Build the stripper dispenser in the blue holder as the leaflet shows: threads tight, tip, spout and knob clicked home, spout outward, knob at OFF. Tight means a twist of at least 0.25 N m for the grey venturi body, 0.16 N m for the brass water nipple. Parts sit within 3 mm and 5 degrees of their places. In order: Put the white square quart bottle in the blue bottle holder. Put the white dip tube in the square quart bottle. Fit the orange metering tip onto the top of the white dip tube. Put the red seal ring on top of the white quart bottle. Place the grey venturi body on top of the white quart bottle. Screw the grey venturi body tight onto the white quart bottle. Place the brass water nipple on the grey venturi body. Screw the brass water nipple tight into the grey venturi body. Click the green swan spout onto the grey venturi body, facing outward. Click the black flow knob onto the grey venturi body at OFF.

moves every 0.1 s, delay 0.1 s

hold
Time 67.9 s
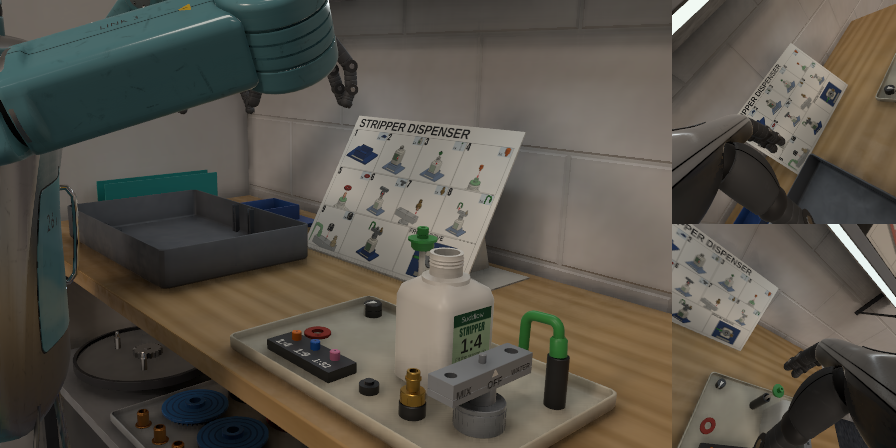C513 R492508474500600500596500528096t515488623i521606624m504606625e492489404 L451517560500600500404500472096t515512623i523394624m506394625e378512585

hold
Li501500500
Li502500500m501500500
Li502500500m502500500
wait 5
B503497497
B510488491
B520477482
B529467474
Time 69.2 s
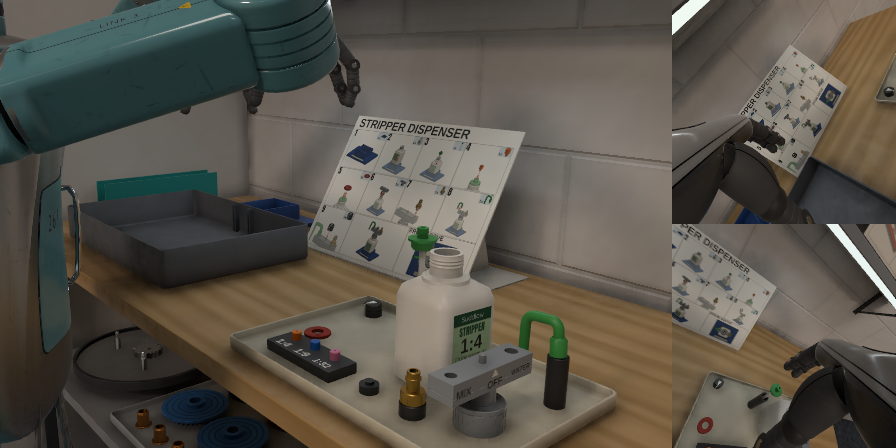C513 R496508470500600500597500526096t515488623i521606624m504606625e496489398 L456517557500600500403500474096t515512623i523394624m506394625e388512581

B534460469
B537456467
B537457467
B533461470
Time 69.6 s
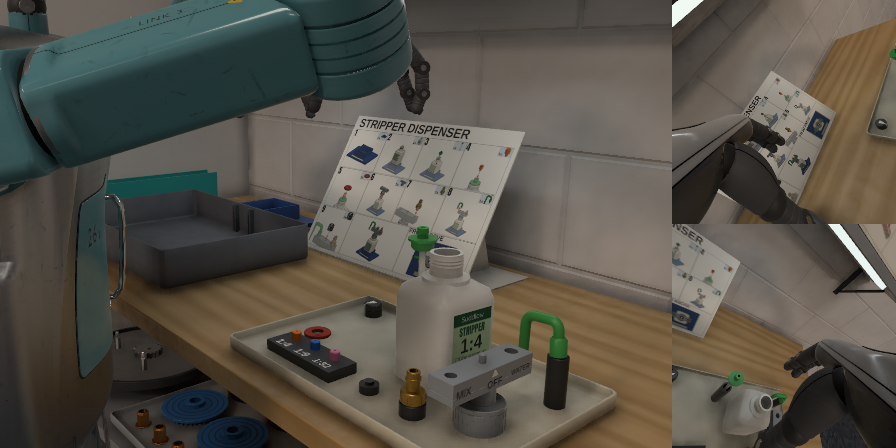C513 R515508448500600500598500518096t515488623i521606624m504606625e507489379 L483517539500600500402500482096t515512623i523394624m506394625e413512570

B527468475
B519477482
B510489491
hold
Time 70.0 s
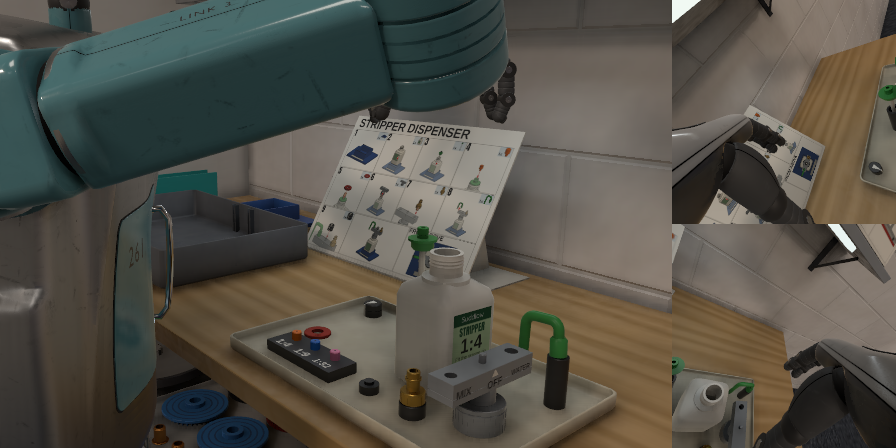C513 R531508426500600500600500510096t515488623i521606624m504606625e518489358 L506517519500600500400500490096t515512623i523394624m506394625e438512556

hold
hold
hold
hold
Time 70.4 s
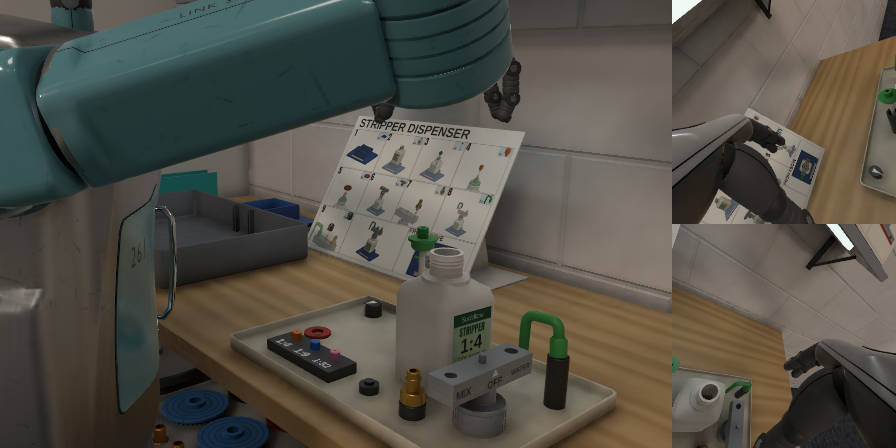C513 R531508426500600500600500510096t515488623i521606624m504606625e518489358 L506517519500600500400500490096t515512623i523394624m506394625e439512556

hold
R500500499 L500500499i500502501
R502500494 L499501493500498500500t500495501i500509501m500506500
R503500487e498496485 L498504486500496500500t500489501i500514501m500512500e510501499
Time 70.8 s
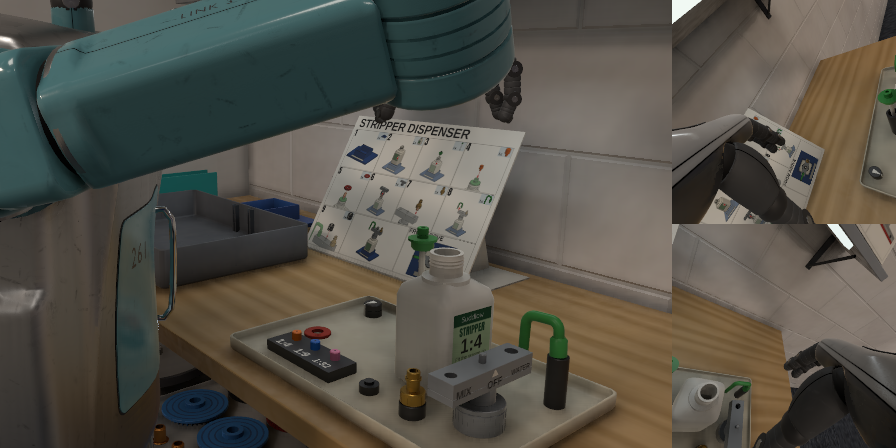C513 R531508426500600500600500510096t515488623i521606624m504606625e518489358 L507517519500600500400500490096t515512623i523395624m506394625e440512556

R506500477e494490471 L498507475500493500500t500488501i501512500m500512500e526504496
R508500468e490487460 L498509465500491500500t500488500i501503500m500511500e540503492
R510500463e486488456 L499509459500489500500t500495500i500503500m500505500e549499488
R510500461e483489456 L500510457500488500500t500499500i500501500m501500500e547486486
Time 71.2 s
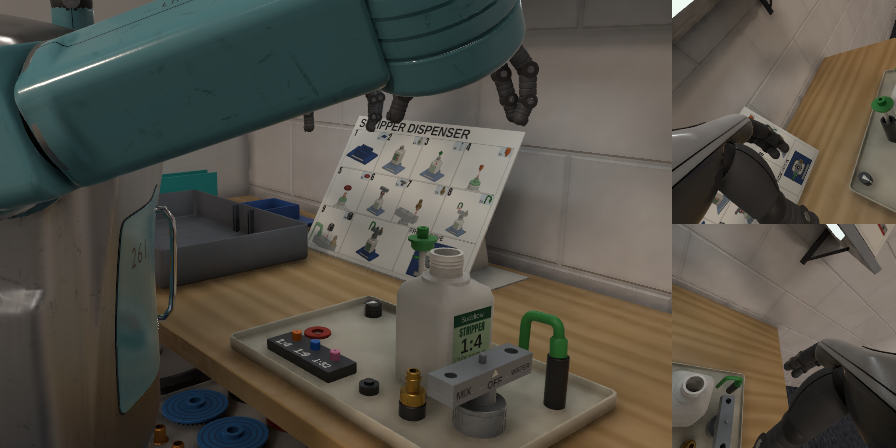C513 R534508417500600500600500509096t515488623i521606624m504606625e516486347 L506520509500600500402500481075t515499624i524409626m506408625e450514554

R510500461e480490457 L502510457500488500500t500489500i499507500m500505500e541470484
R510500461e479492459 L506510458500487501500t500498500i500502500m500502500e539461482
R510499461e481500463 L507511458499487501500t500489500i500505500m500506500e540461474
R511500457e482508464 L511513455499486500500t500504500i500498500m500499500e545462465
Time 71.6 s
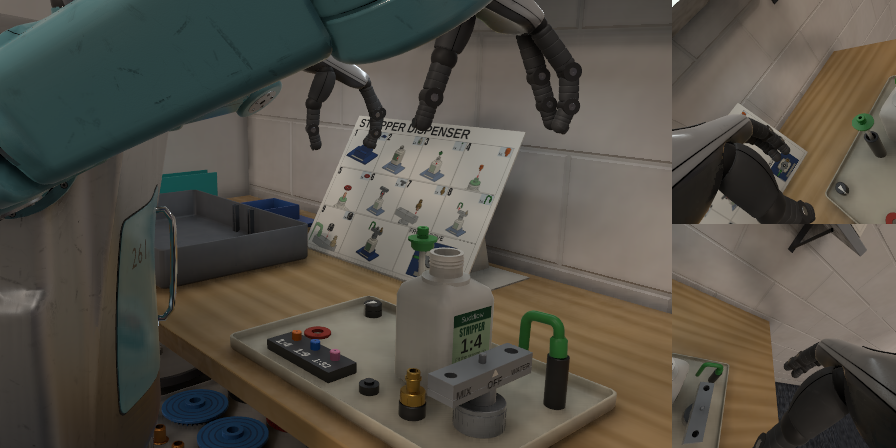C513 R539508399500600500600500510096t515488623i521606624m504606625e506482325 L507524489500600500408500462064t515492625i524413626m506412625e473499544

R512500452 L516515451500484500500t500504500m500499500e549463453
R513500448 L522516448500482500500e546463443
R513500447 L527516448500482500500e536461440
R512500452 L531516452500483499500e525461438
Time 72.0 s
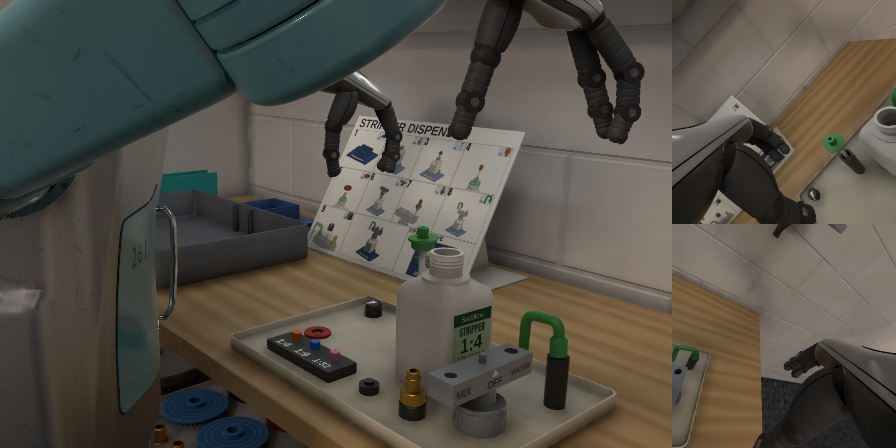C513 R544508378500600500600500510096t515488623i521606624m504606625e497488309 L515531468499600501419500441067t515494625i523412626m506412625e492483522

R511500459 L535515455499483499500e517465436
R508500468 L535513461499485499500e511474442
R506500478 L533511468499487499500e511491453
R503500489 L526509476499491500500e510502466
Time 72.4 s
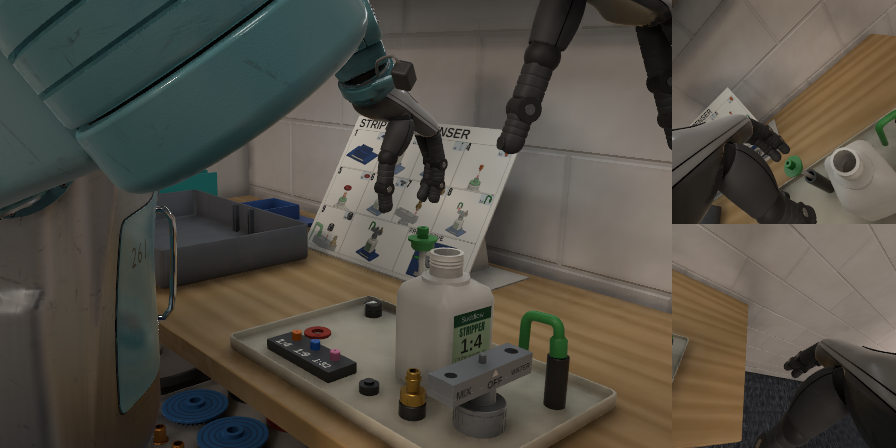C513 R548508362500600500600500510096t515488623i521606624m504606625e491492302 L529537450500600501435501424068t515494625i523412626m506412625e498473497

R501499496 L518506484499494500500
R500500499 L510504491499497500500
hold
hold
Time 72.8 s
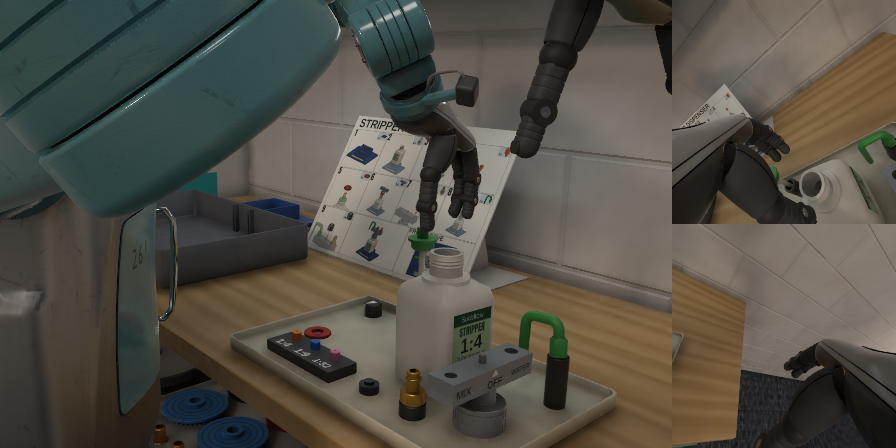C513 R549508360500600500600500510096t515488623i521606624m504606625e490493302 L536539444500600501442500419068t515494625i523412626m506412625e500474491

R500500501
hold
hold
Li500499500m500501500
L500505499t500496500i500504500m500504500
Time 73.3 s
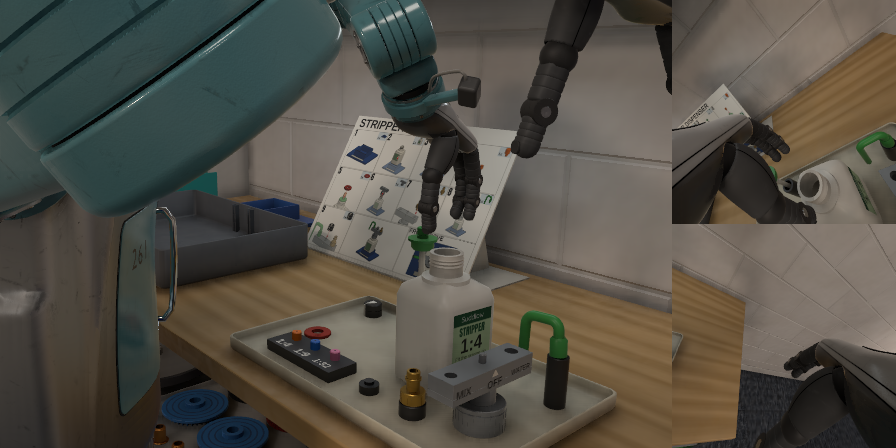C513 R549508360500600500600500509096t515488623i521606624m504606625e490493302 L536539444500600500442500419068t515494625i523411626m506412625e500475491

L501511499i500504500
L501520499
L501525500t500495500m500503500
L500524500499500499500t500499500m500501500
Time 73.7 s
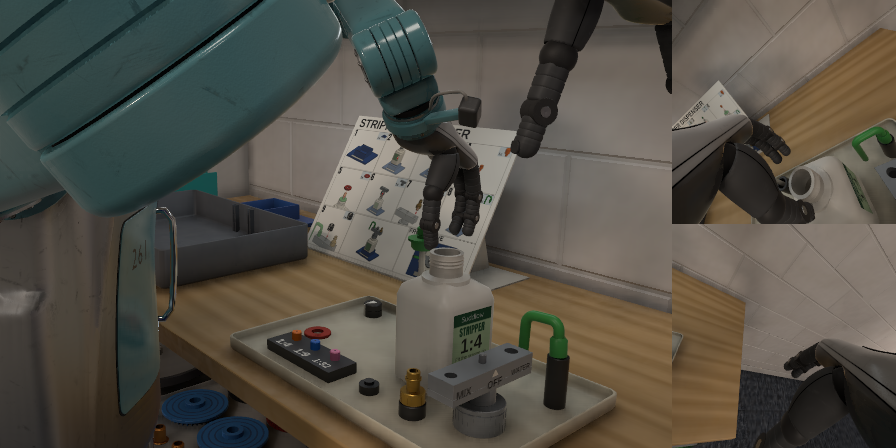C513 R549508360500600500600500510096t515488623i521606624m504606625e490493302 L537546444500600500442500419059t515490625i523415626m506416625e502479490

L500520500t500501500m500499500
L500513499m500499500
L500507499
hold
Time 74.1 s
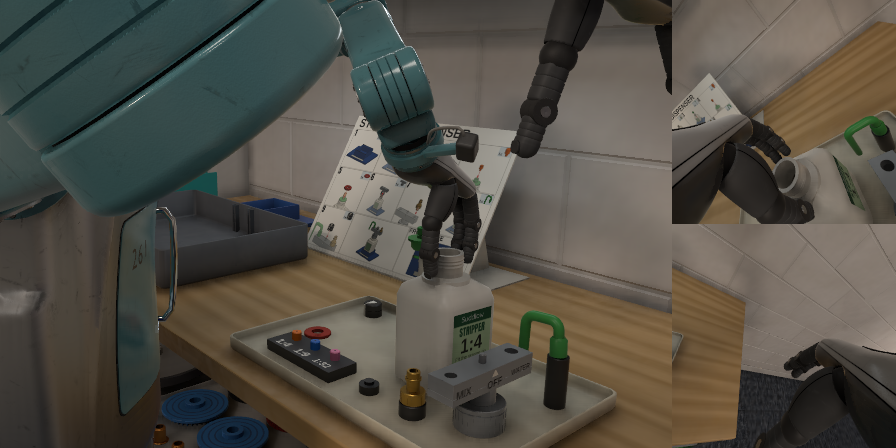C513 R549508360500600500600500510096t515488623i521606624m504606625e490493302 L537552444500600499442500419060t515490625i523415626m506416625e504482490

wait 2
L500500501t500496500i500504500m500505500
hold
L500500501t500496500i500504500m500505500
Lt500496500i500505500m500505500
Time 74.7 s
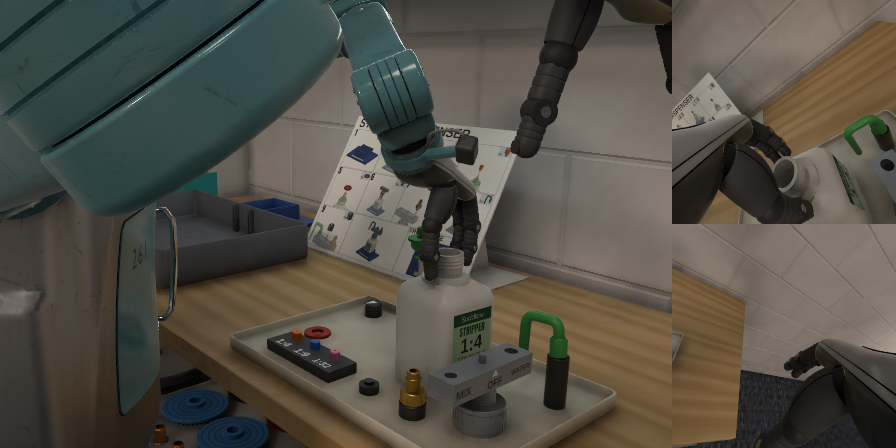C513 R549508360500600500600500510096t515488623i521606624m504606625e490493302 L537553444500600499442500419053t515488625i523419626m506420625e504482490

Lt500496500i500505500m500505500
Lt500496500i500505500m500505500
Lt500496500i500506500m500505500
Lt500496500i500506500m500505500
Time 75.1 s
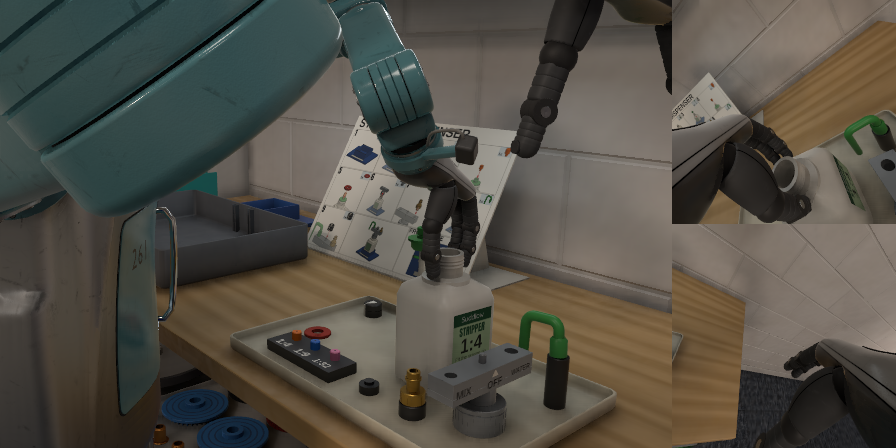C513 R549508360500600500600500510096t515488623i521606624m504606625e490493302 L537553444500600499442500419043t516483625i523425626m506426625e504482490

Lt500496500i500506500m500505500
Lt500495500i500506500m500505500
Lt499500500i500502500m500502500
Lt500491498i500504498m500503498
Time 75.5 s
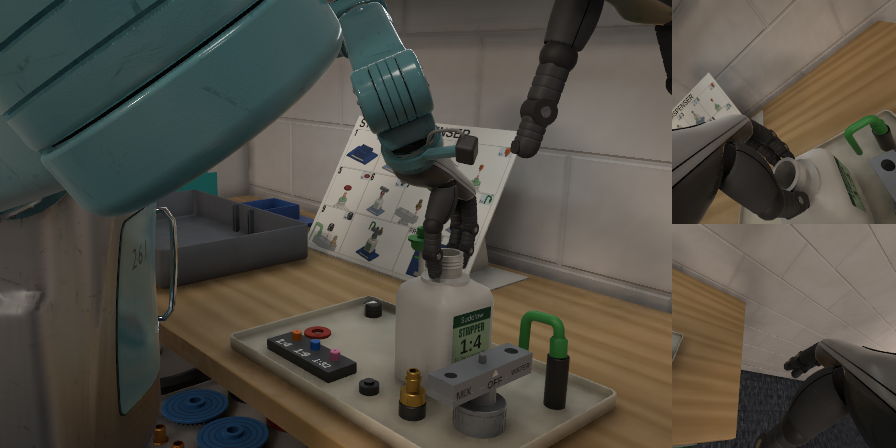C513 R549508360500600500600500510096t515488623i521606624m504606625e490493302 L537553444500600499442500419035t515480625i524431626m506431626e504482490

Lt501481496i499508498m500507497
Lt502474493i499512497m500510496
L500498500t502476494
L500495500i498514496m500512496
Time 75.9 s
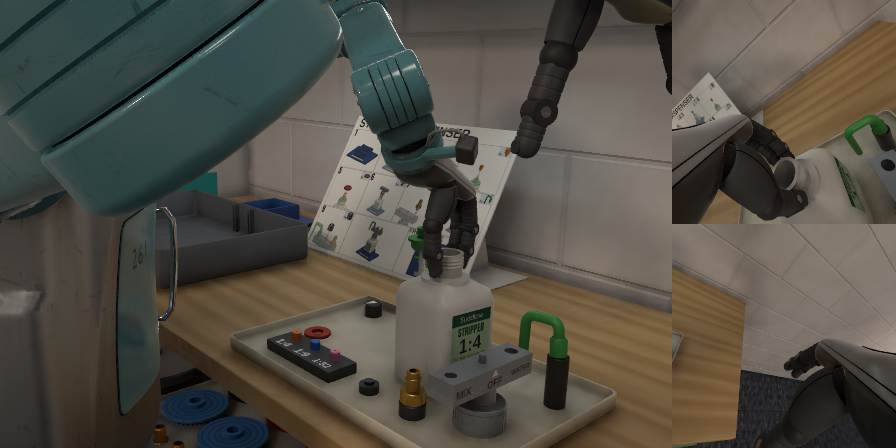C513 R549508360500600500600500510096t515488623i521606624m504606625e490493302 L537553444500600499442500419032t515478624i524431626m506432625e504482490

L500490500
L500487500t503476493
L500487500
L500490500
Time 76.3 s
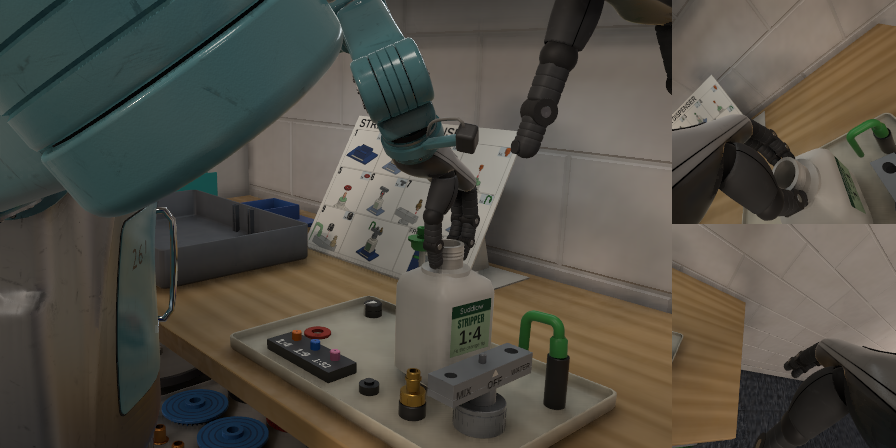C513 R549508360500600500600500510096t515488623i521606624m504606625e490492302 L537548444501600499442500419031t515478624i524431625m507432625e503480490

L500495500
hold
hold
L500496500
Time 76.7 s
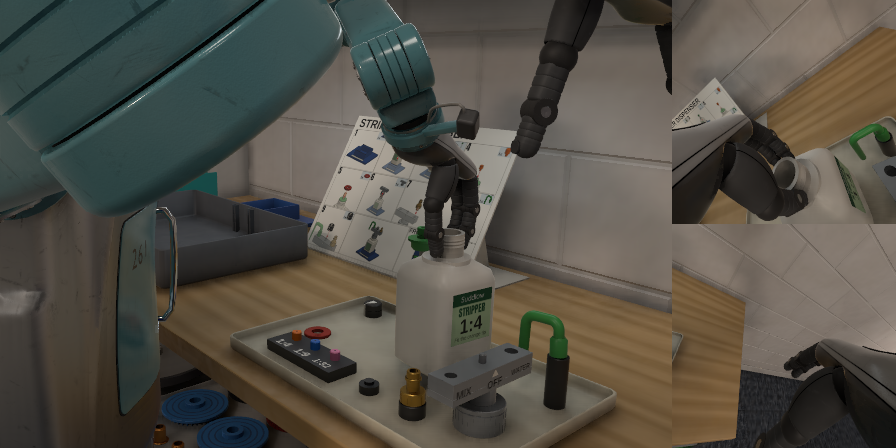C513 R549508360500600500600500510096t515488623i521606624m504606625e490493302 L537547444500600499442500419031t515478624i524431625m507432625e502479491

L500491500e497493499
L500482500e494487499
L500472500
L500459500
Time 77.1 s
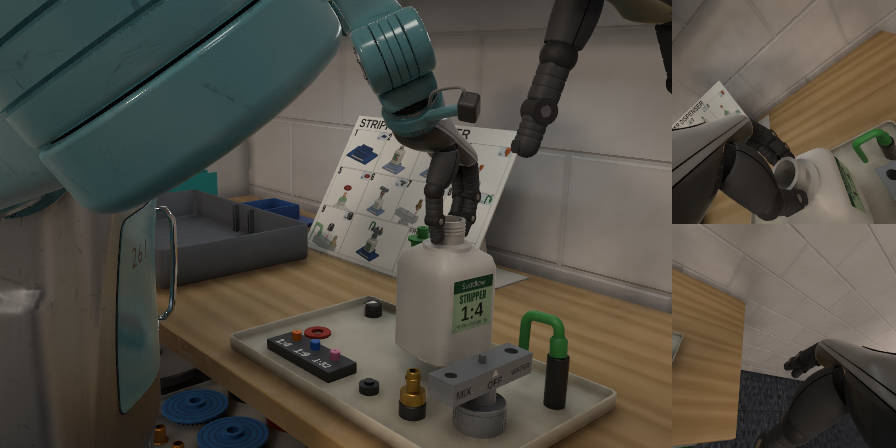C513 R549508360500600500600500510096t515488623i521606624m504606625e490492302 L537539444501600499442500419031t515478624i524431625m507432625e500475491

L500449501e484473500
L499444501e479467497
L499445503e479470498
L498452511e478473503
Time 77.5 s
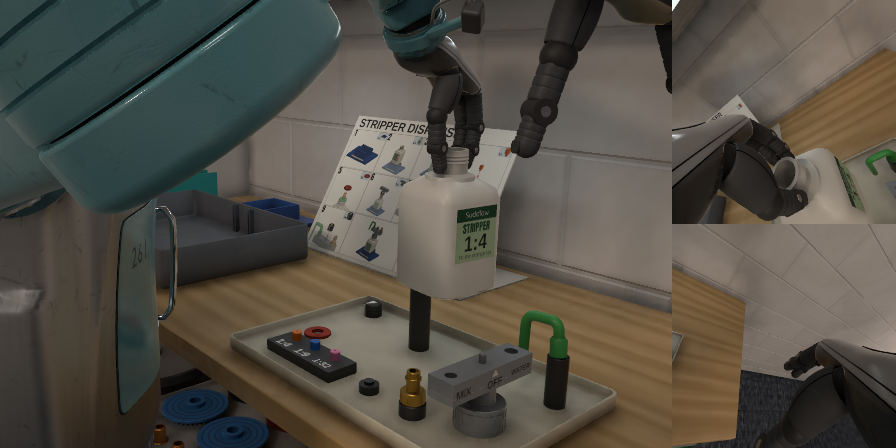C513 R549508360500600500600500510096t515488623i521606624m504606625e490492302 L536517444501600499442500419031t515478624i524431625m507432625e493463491

L497462521e478478512
L495474533e480487526
L493484544e482496538
L492493553e482502546
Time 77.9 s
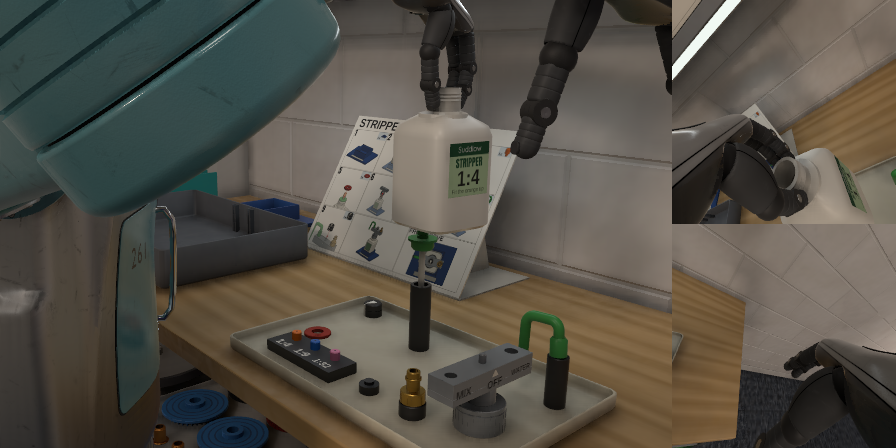C513 R549508360500600500600500510096t515488623i521606624m504606625e490493302 L534505457501600499442500419031t515478624i524431625m507432625e484457501

L492500557e480507549
L492509556e480512548
L492518551t504476493e482516543
L493529544
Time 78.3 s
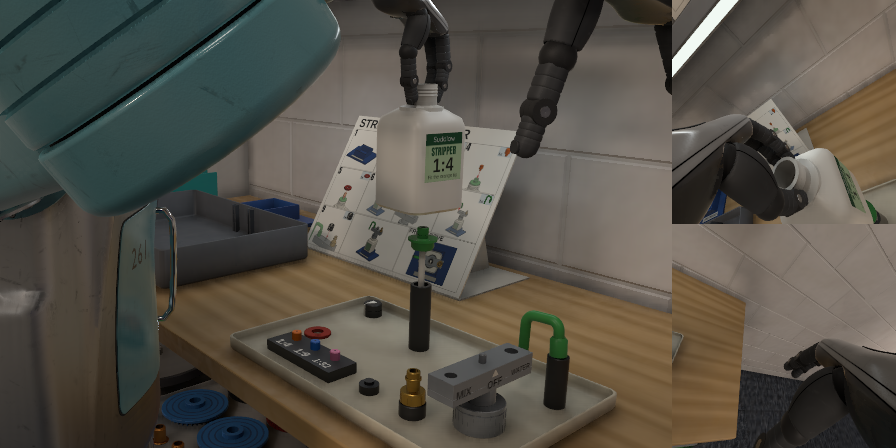C513 R549508360500600500600500510096t515488623i521606624m504606625e490492302 L531508481501600499442500419031t516478624i524431625m507432625e475461521

L494538538
L495540529
L496536522
L498527514
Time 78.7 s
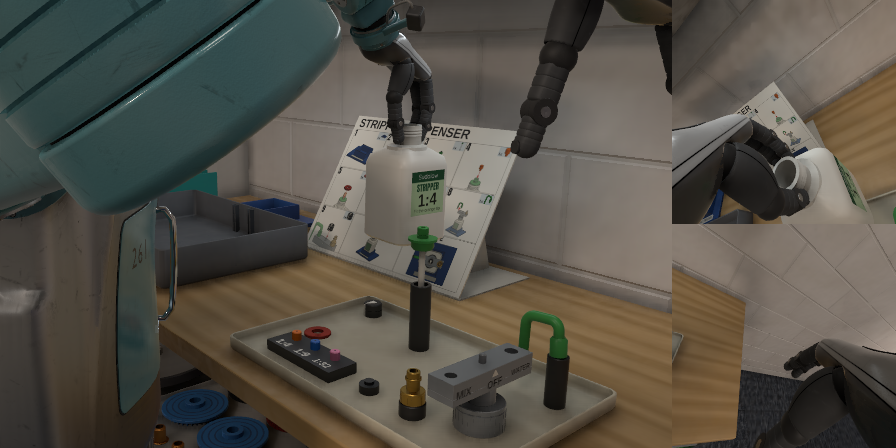C513 R549508360500600500600500510096t515488623i521606624m504606625e490492302 L529524494501600499442500419031t517478624i524431625m507433625e472471533

L499518509
L499509504
hold
hold
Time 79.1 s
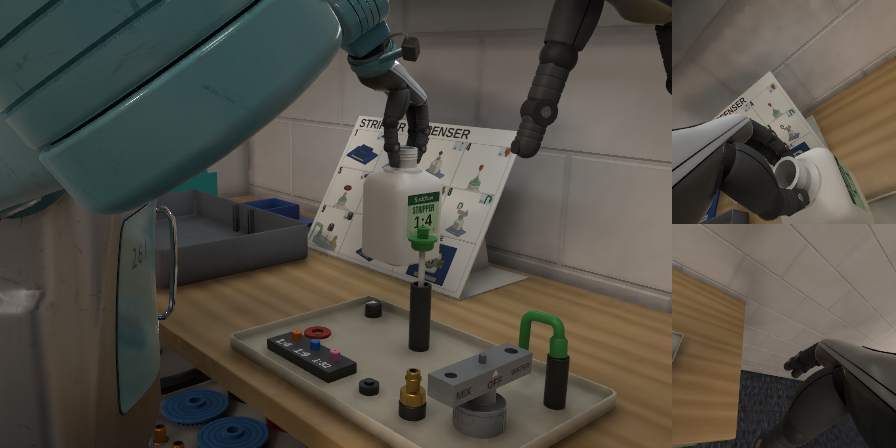C513 R549508360500600500600500510096t515488623i521606624m504606625e490492302 L528529496501600499442500419031t517478624i524431625m507433625e471474536

hold
B498503500
Lt501476494m499510497 B494509500
B487518500
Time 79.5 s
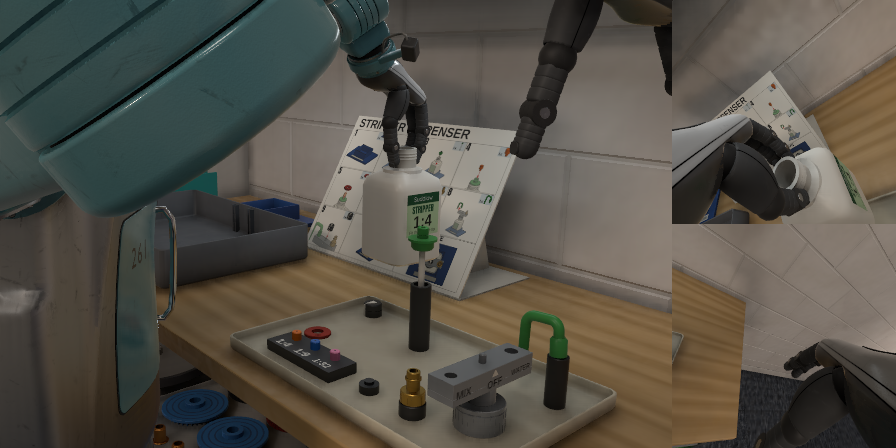C513 R548508361500600500600500510096t515488623i521606624m504606625e489492304 L527529497500600500442500419031t517478624i524431625m506433625e470474537

B481528500
B475537500
B471543500
B467548501
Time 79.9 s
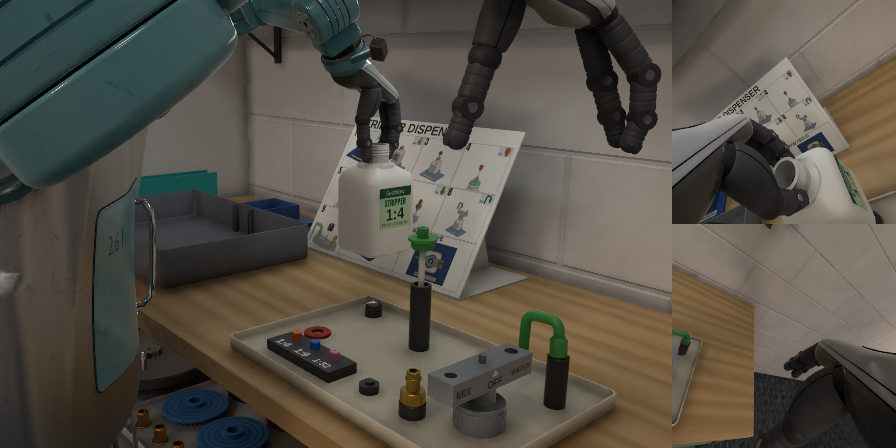C513 R536508376500600500600500510096t515488623i521606624m504606625e477492318 L515529512500600500442500419031t516478625i524431625m506433625e458474551

B465551501
B464553500
B465552500
B466550500
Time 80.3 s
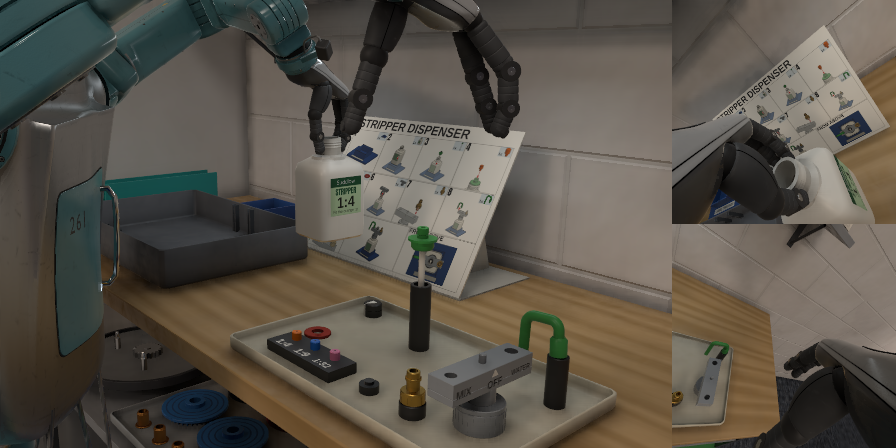C513 R520508395500600500600500510096t515488623i521606624m504606625e464492334 L499529531500600499442500419031t516478625i524431625m506433625e445474568

B469546500
B473540500
B478533500
B483524500
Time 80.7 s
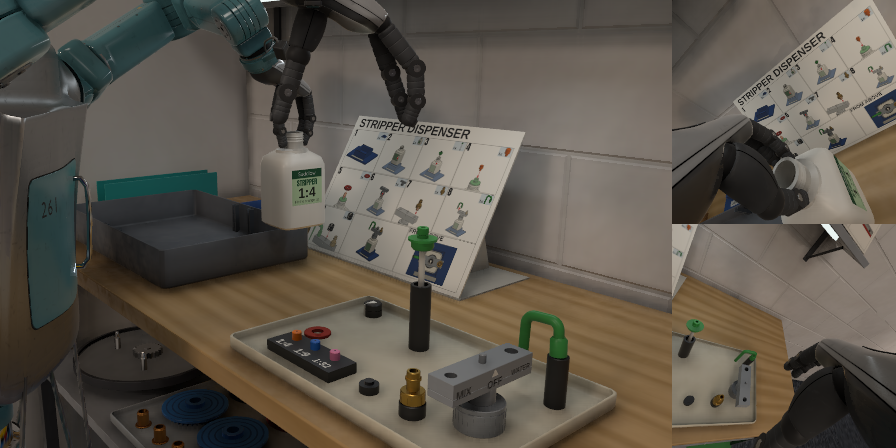C513 R505508414500600500600500510096t515488623i521606624m504606625e448492353 L484529549501600499442500419031t516478625i524431625m506433625e429474587

B490515500
hold
Lt501476493
hold
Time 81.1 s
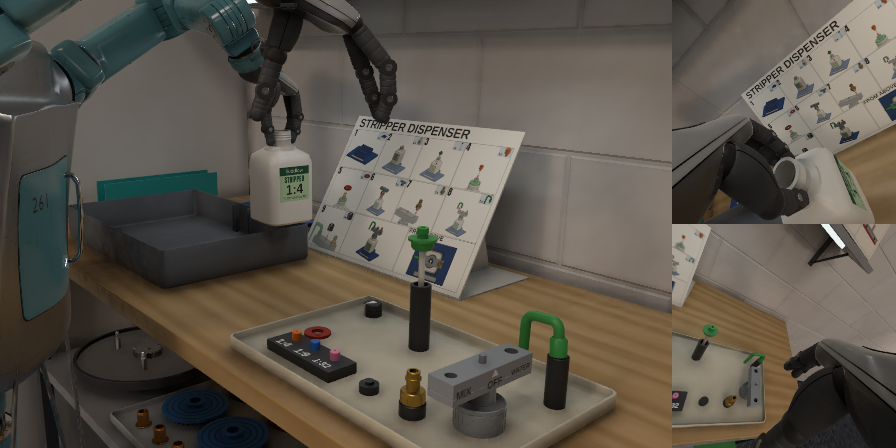C513 R501508419500600500600500510096t515488623i521606624m504606625e442492360 L480529555501600499442500419031t516478624i524431625m506433625e423474594

hold
hold
hold
hold
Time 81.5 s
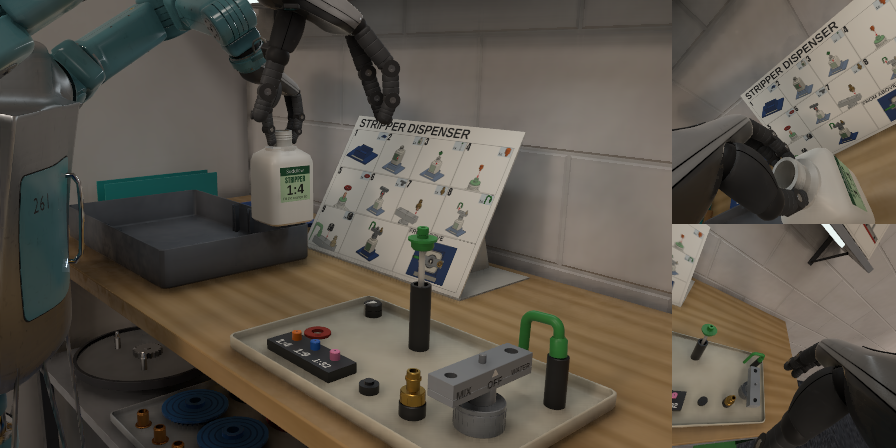C513 R501508418500600500600500510096t515488623i521606624m504606625e442492360 L480529554500600499442500419031t516478624i524431625m506432625e423474593

hold
hold
L499500506500503500500
L498500514500506500500
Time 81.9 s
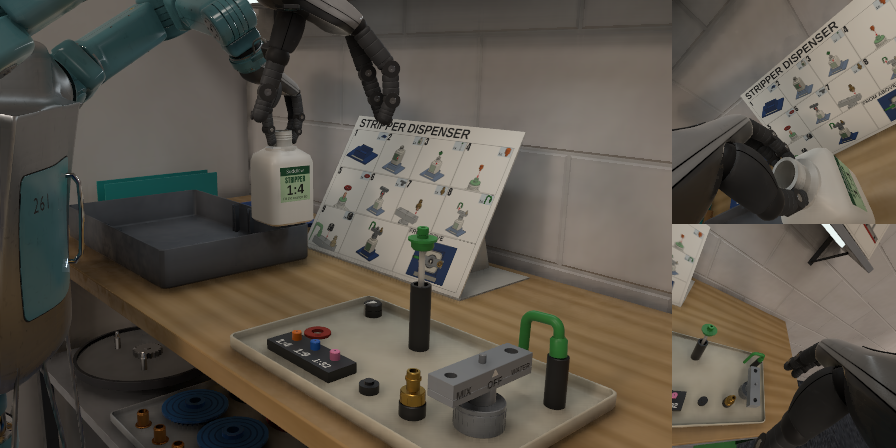C513 R501508418500600500600500510096t515488623i521606624m504606625e442492360 L480529555500600499441500420031t516478624i524431625m506432625e423475594

L496500526500511500500
L494501536500516500500
L492501547500521500500
L491501554500525500500
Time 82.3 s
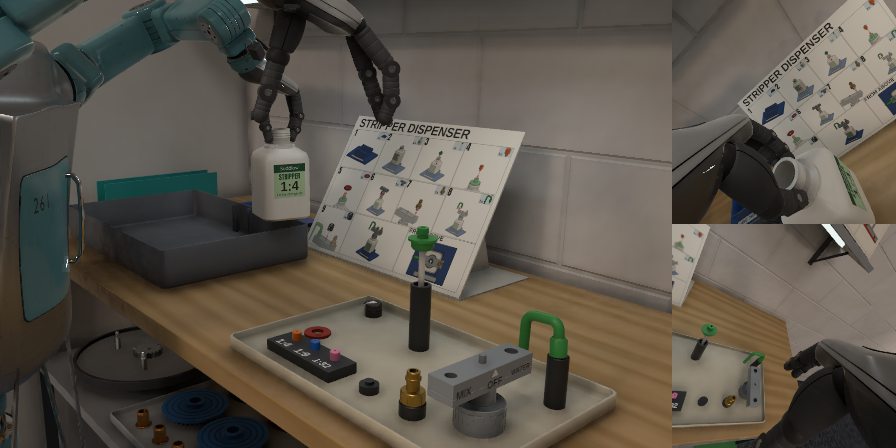C513 R501508418500600500600500510096t515488623i521606624m504606625e442492360 L478529569500600499424500434031t516478624i524431625m506432625e408486607

L491501559501526500500
L491501560501526500500
L491501559501526500500
L491501560501527500500
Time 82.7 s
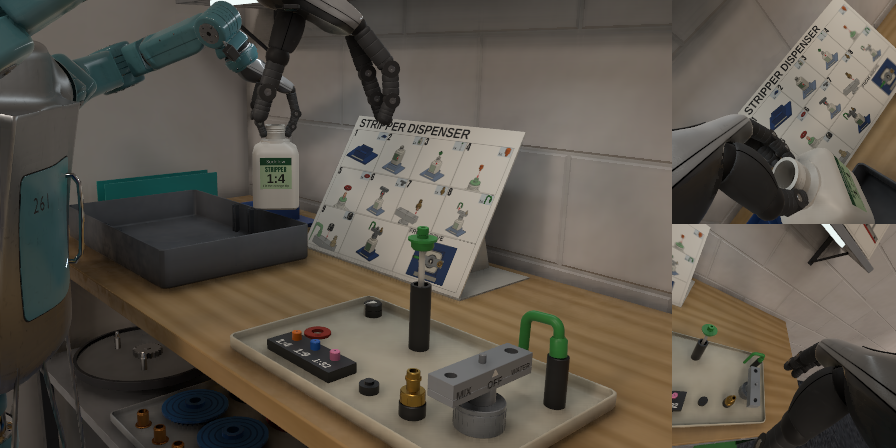C513 R501508418500600500600500510096t515488623i521606624m504606625e442492360 L474530594500600499406500467031t516478624i524431625m506432625e387505614

L491501560501527500500
L490501559501527500500
L490503559501527500500
L491504559501526500500
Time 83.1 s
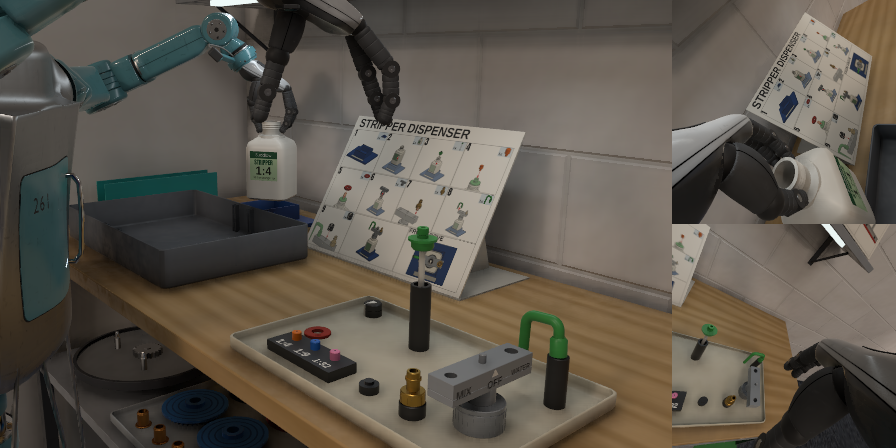C513 R501508418500600500600500510096t515488623i521606624m504606625e442492360 L470531619500600499400500506031t516478624i524431625m506432625e381511614

L492508557501525500500
L492511554501524500500
L493512547501521500500
L494512540501518500500e539478494
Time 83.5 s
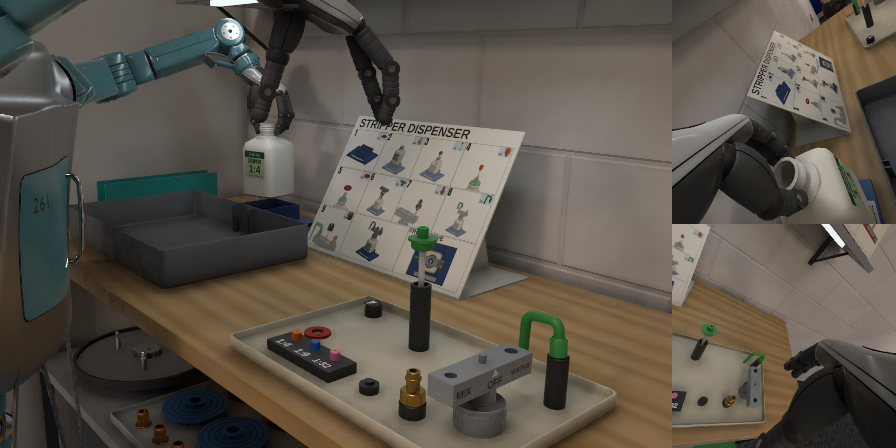C513 R501508419500600500600500510096t515488623i521606624m504606625e442492360 L466535642500600499408500539031t516478624i524431625m506432625e391504614

L496510530501513500500e540482493
L497506521502508500500e536488493
L498504511502505500500
L499501504501502500500
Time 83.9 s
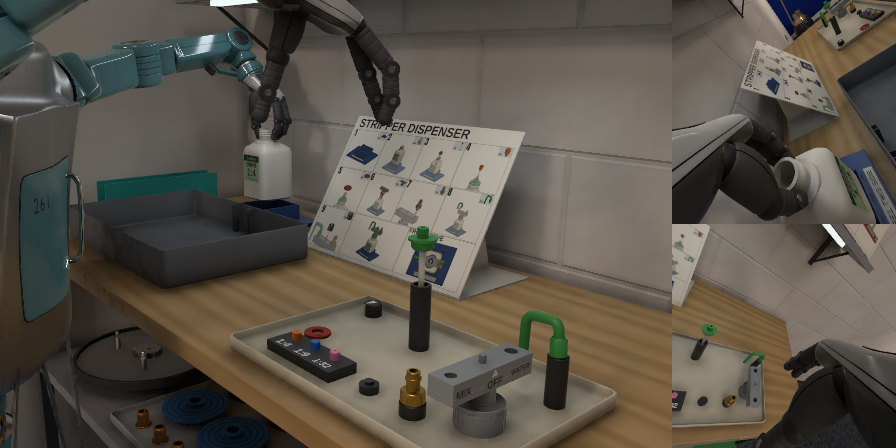C513 R501508418500600500600500510096t515488623i521606624m504606625e442492360 L465538651500600500414500551031t516478624i524431625m506432625e403499611

L500500501
hold
hold
L500501500
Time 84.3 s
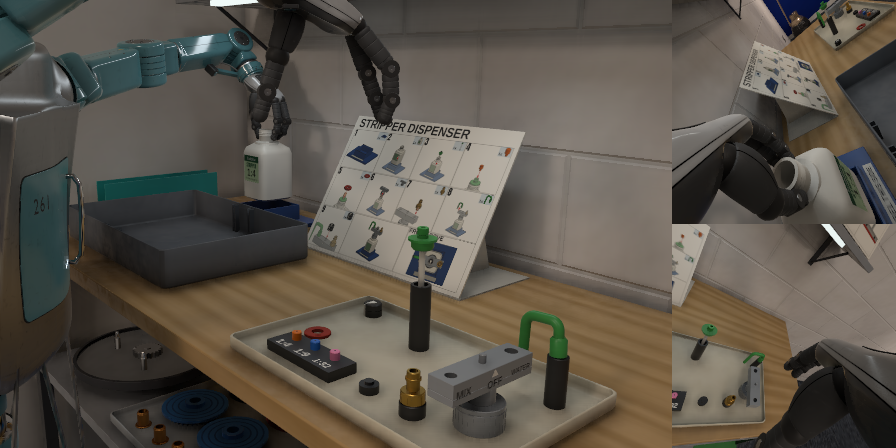C513 R501508418500600500600500510096t515488623i521606624m504606625e442493360 L465538651500600500415500552031t516478624i524431625m506432625e405499611

L500502499
L500505499
L500508498
L500512498500501499500
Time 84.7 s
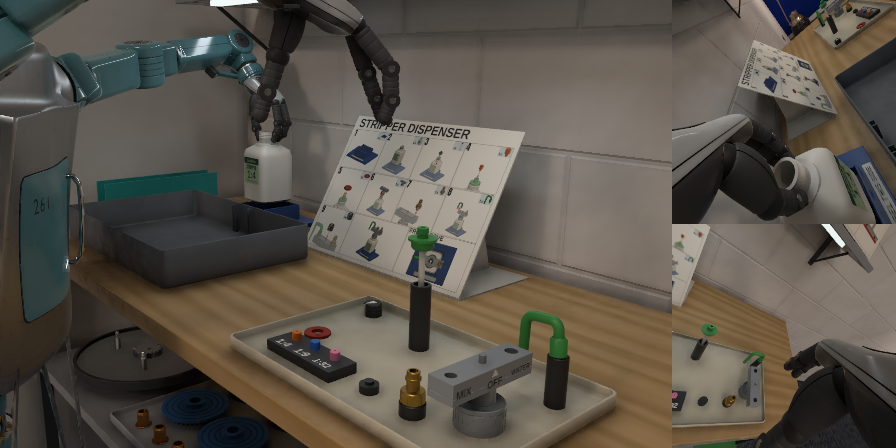C513 R501508418500600500600500510096t515488623i521606624m504606625e442493360 L465540651500600500415500552031t516478624i524431625m506432625e404500611

L500514499
L499516500
L500515500
L500514500
